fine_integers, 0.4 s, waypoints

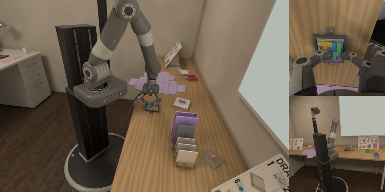R 253 283 29, 0 0 -100, -82 -57 0, 19, tips 0 -24 158, 30 108 169, 0 19 161, -30 108 169. Base. Camera 815 -460 655, -55 66 -52, 75 66 6
25323,28273,2932,27828,-14561,-48,1921,0,-2367,15809,3034,10836,16890,0,1884,16081,-3035,10847,16924,0,0,0

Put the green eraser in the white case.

25320,28268,2927,27829,-14565,-42,2317,0,-2624,15809,3034,10839,16885,0,2134,16089,-3034,10838,16932,2,0,-1
